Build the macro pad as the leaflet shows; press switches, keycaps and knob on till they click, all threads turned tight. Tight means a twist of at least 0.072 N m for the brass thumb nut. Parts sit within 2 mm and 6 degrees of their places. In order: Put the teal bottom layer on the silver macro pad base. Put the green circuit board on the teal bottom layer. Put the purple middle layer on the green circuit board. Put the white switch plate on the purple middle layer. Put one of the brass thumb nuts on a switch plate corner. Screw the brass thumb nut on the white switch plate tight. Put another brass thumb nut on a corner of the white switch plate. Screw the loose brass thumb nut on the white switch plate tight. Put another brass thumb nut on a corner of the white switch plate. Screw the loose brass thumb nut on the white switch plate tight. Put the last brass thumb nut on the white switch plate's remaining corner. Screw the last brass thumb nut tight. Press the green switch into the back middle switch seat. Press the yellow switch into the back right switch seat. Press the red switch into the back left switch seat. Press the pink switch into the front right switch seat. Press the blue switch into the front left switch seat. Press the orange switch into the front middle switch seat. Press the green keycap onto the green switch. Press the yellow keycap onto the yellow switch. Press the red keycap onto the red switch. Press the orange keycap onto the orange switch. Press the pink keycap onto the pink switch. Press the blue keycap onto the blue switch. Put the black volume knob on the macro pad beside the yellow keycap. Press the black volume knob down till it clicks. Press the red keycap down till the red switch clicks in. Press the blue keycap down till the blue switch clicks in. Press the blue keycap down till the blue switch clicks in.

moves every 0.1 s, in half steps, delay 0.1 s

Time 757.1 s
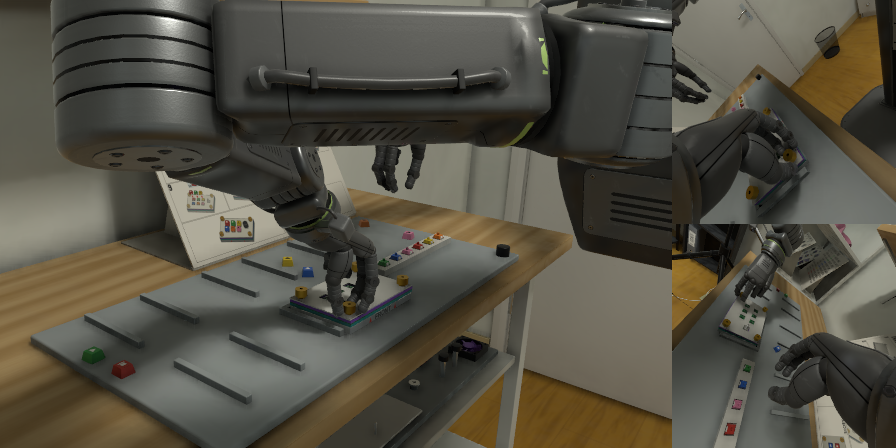C517 R527553481500600500415500448021t512522605i520556605m505556605r492534556l482533550e616498516 L506576419500600500431500427016t511477605i525450605m504448605r491465552l482466546e473505337

Lt502500500i495495500m501497500r500500502l500500501
Lm500497500
Ll500500501
Lt501495500i499504500m500504500r500501502l501501503
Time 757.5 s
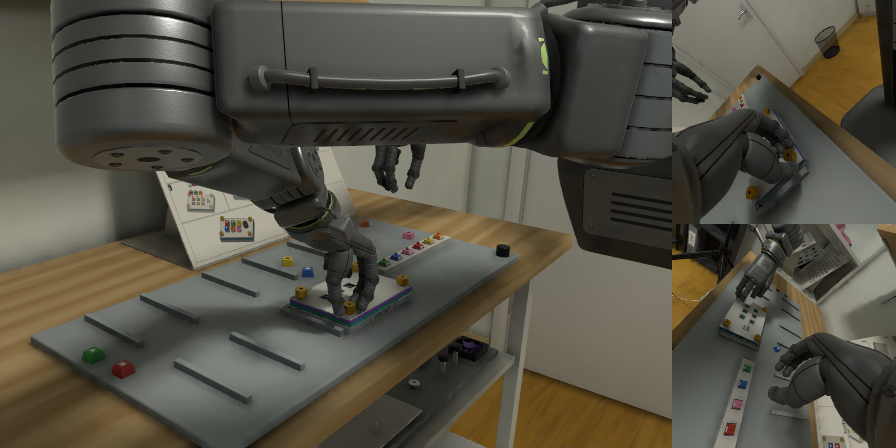C517 R527553481500600500414500448021t512522605i520556605m505556605r492534556l482533550e616498516 L506576419500600500431500427019t512477605i520446605m505445605r491465554l481466547e473505337

Lt500494500i500504500m500505500
Lt500494500i500504500m500505500
Lt500499500i500505500m500505500
Lm500505500
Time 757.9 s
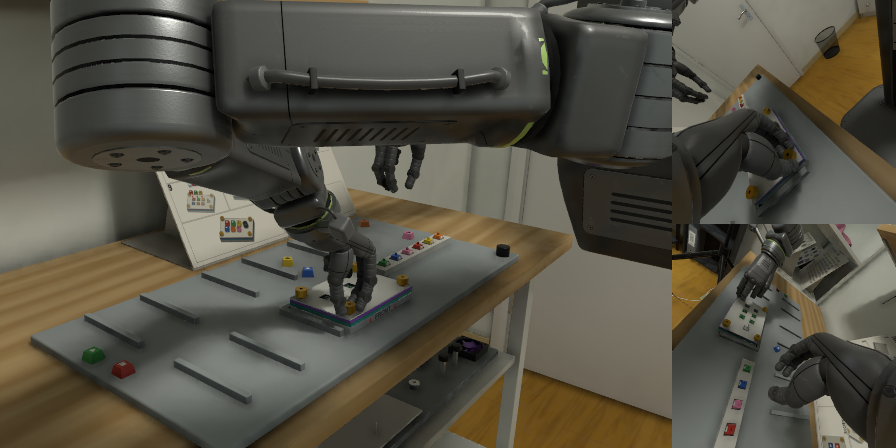C517 R527553481500600500415500448021t512522605i520556605m505556605r492534556l482533550e616498516 L506576419500600500431500427012t513474605i520449605m505449605r491466556l482467550e473505337

Lt500500499i500500499m500503500
Lt500492498i499501499m500501499
Lt501486496i499503498m500503497r500500497l500500498
Lt501488497i499503499m500502498
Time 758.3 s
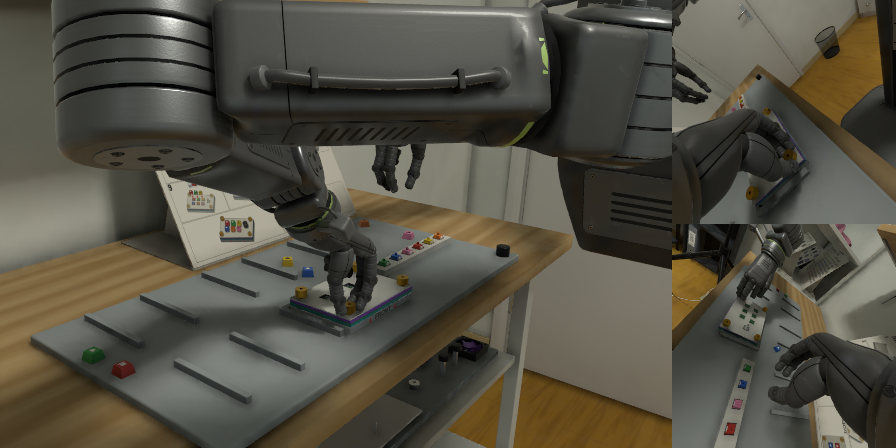C517 R527553481500600500414500448021t512522605i520556605m505556605r492534556l482533550e616498516 L506576419500600500431500427011t512474605i520450605m505451606r491466556l482467550e473505337

Lt501491498l501500498
Lt501492498r500500498l501500498
Lr500500498
Lr500500498l500500498
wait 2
Lr500499499l500499499
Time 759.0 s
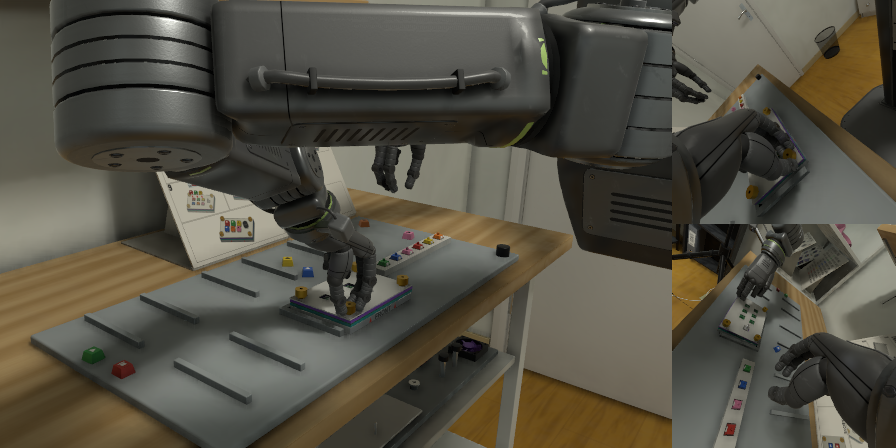C517 R527553481500600500414500448021t512522605i520556605m505556605r492534556l482533550e616498516 L506576419500600500431500427010t512473605i519450605m505451605r492466550l482466545e473505337

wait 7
Li499504499m500503499r500500501
Lt500502500i502498500m498498500l500500501
Lt500505500i503496500m497496500r500500502l500500502
Lt501504500i502496500m496497500r500500502
Lt503503500i499496500m496500500r500500502l500500502
Lt504501500i496497500m497502500r500500502
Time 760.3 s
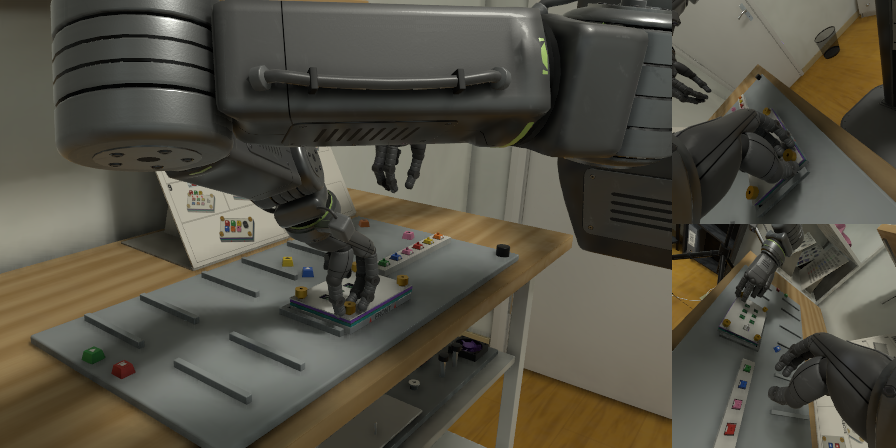C517 R527553481500600500414500448021t512522605i520556605m505556605r492534556l482533550e616498516 L506576419500600500431500427017t513477605i522447605m502447605r492466552l482466547e473505337

Lt504500500m498503500
Lt502496500i497501500m500504500r500500502l501500501
Lt500491499i498506499m502505499
Lt499487497i498509498m504507498
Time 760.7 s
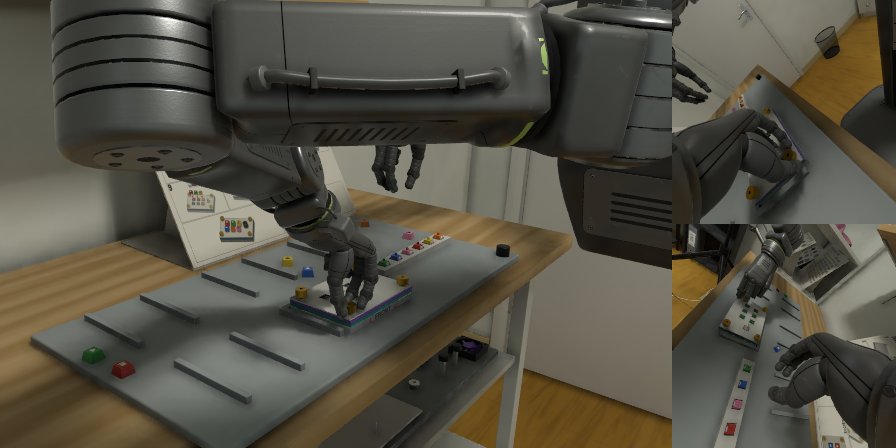C517 R527553481500600500414500448021t512522605i520556605m505556605r492534556l482533550e616498516 L506576419500600500431500427015t517475605i517445605m500451605r492466554l482466548e473505337

Lt496489497i499509498m504504498l500500501
Lm503502500
Li501507499m502501500
Lt496490497i502507498m502501499
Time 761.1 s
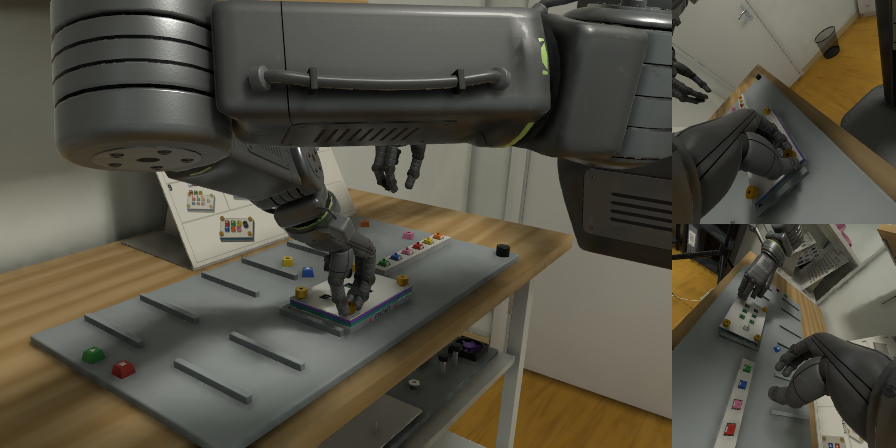C517 R527553481500600500415500448021t512522605i520556605m505556605r492534556l482533550e616498516 L506576419500600500431500427008t515472605i516449605m504454605r492466555l482466549e473505337

Li502507498r500500501
Lt496489497i502508498m502501498
Lt497488497m502501498
Li501508498
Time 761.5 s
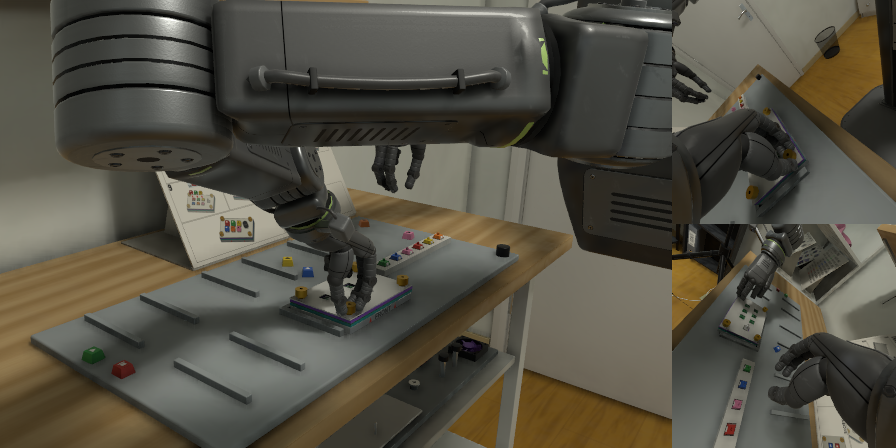C517 R527553481500600500415500448021t512522605i520556605m505556605r492534556l482533550e616498516 L506576419500600500431500427008t511472605i520452605m507451605r492466556l482466549e473505337

Lt499488497i500508498m501502499
Lt497499500i502501500m502498501
Lt497502500i503499500m502496500
Lt496504500i503497500m501494500
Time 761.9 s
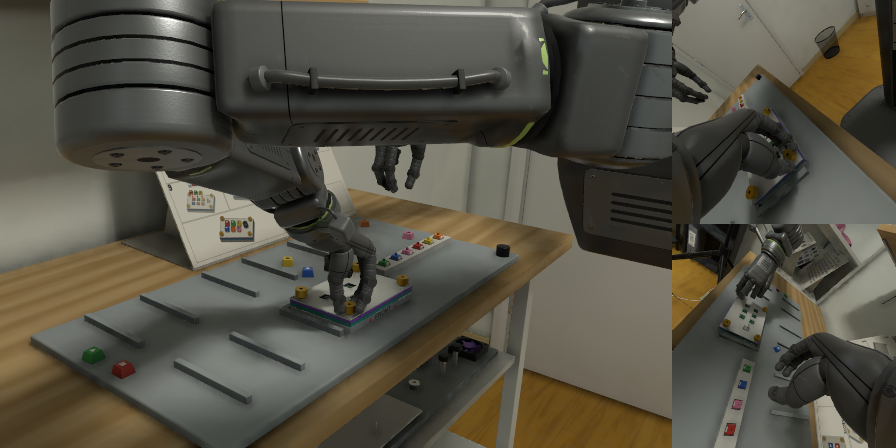C517 R527553481500600500414500448021t512522605i520556605m505556605r492534556l482533550e616498516 L506576419500600500431500427008t507472605i523454605m509449605r492466556l482466549e473505337

Lt499504500i503497500m499496500
Lt504504500i499495500m495499500
Lt509503500i495493500m491504500
Lt511501500i492493500m491506500
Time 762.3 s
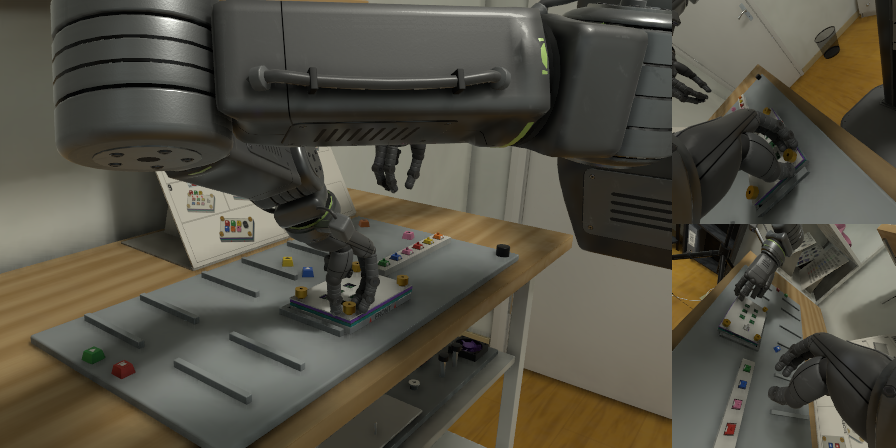C517 R527553481500600500415500448021t512522605i520556605m505556605r492534556l482533550e616498516 L506576419500600500431500427017t508476605i525450605m507445605r492466556l482466549e473505337

Lt508498500i493497500m495506500
Lt503494499i495503500m500506499
Lt500489498i497508499m503507499
Lt499487497i499509498m504507498
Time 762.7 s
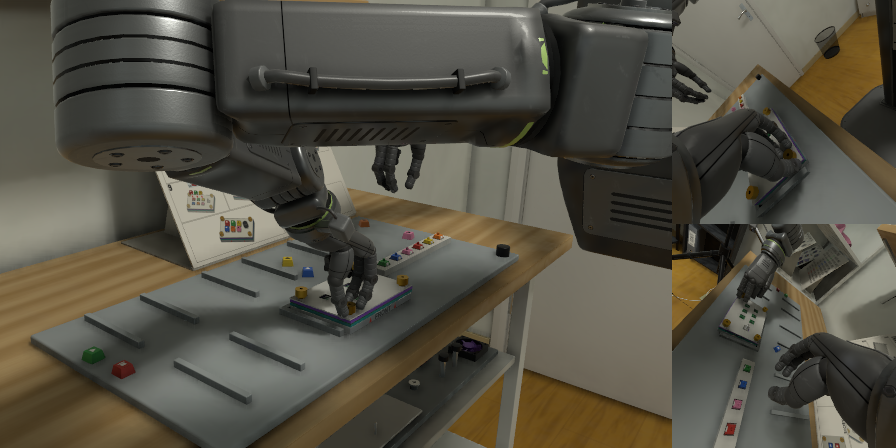C517 R527553481500600500414500448021t512522605i520556605m505556605r492534556l482533550e616498516 L506576419500600500431500427012t516474605i517447605m501452605r492466556l482466549e473505337

Lt496490497i500507498m503503499
Li501507498
Lm502500499
Lt496490497i501507498
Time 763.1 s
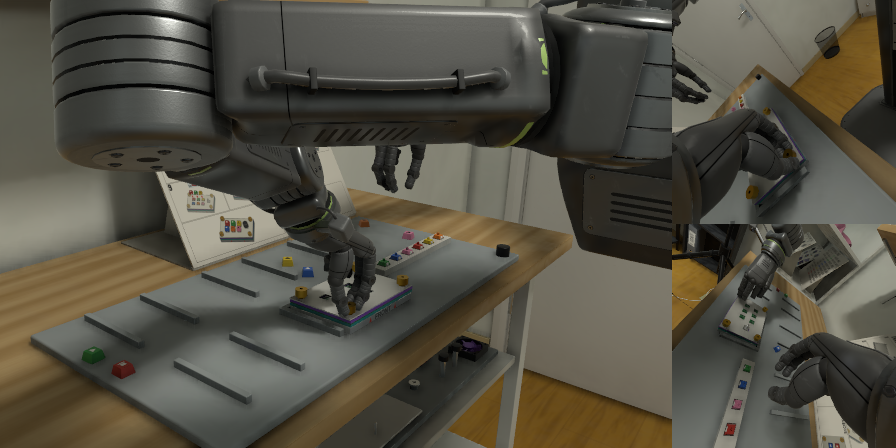C517 R527553481500600500414500448021t512522605i520556605m505556605r492534556l482533550e616498516 L506576419500600500431500427008t515472605i517450605m504454605r492466556l482466549e473505337

Lt496489497i502508498m502501499
Lm503501499
Lt497488497i501508498
Li500508498
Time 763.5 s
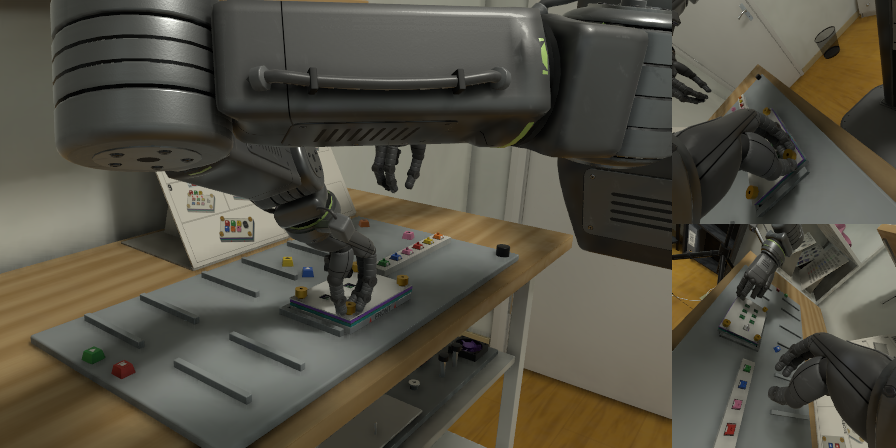C517 R527553481500600500414500448021t512522605i520556605m505556605r492534556l482533550e616498516 L506576419500600500431500427008t511472605i521452605m507451605r492466556l482466549e473505337

Lt499488497
Lt497500500i503501500m501497500
Lt496503500i504498500m501494500
Lt497504500m500494500
